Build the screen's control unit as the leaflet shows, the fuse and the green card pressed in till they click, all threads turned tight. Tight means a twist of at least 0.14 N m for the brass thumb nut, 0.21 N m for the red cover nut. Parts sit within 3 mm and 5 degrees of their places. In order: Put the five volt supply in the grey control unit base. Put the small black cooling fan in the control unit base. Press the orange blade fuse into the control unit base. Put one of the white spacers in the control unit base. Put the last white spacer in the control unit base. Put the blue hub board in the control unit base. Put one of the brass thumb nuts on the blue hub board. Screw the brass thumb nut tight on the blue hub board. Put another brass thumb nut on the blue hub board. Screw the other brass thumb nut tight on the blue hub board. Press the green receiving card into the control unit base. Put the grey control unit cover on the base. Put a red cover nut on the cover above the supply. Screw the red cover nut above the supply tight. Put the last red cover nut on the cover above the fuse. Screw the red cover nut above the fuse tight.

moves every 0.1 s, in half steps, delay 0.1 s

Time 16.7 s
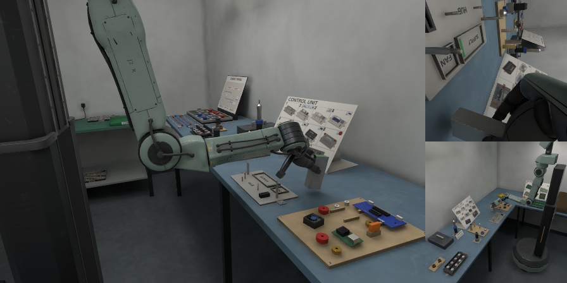C515 R582587470576560523473497596010t522536648i521576650m508554576r486551568e466545412

R504514501502492489500
R503504501501498496500
R500498500
hold
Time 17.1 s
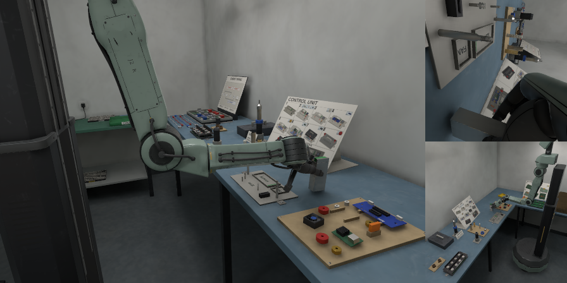C515 R584589471580552530466498594010t521536648i521576650m508554576r486551568e467545412

hold
R498504501501500496500
R498510501503500490500
R497514499502500489500
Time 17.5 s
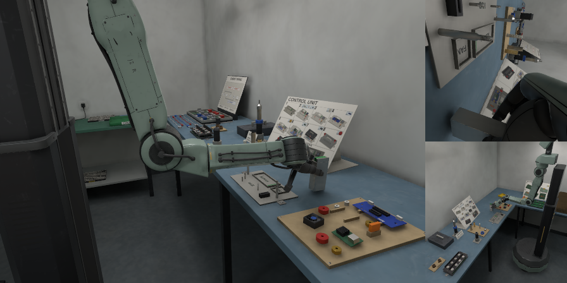C515 R584590471581550530466498594010t521536648i521576650m508554576r486551568e466545412

R497512497502500489500
R497510499502500493500
R499512498
R500510500
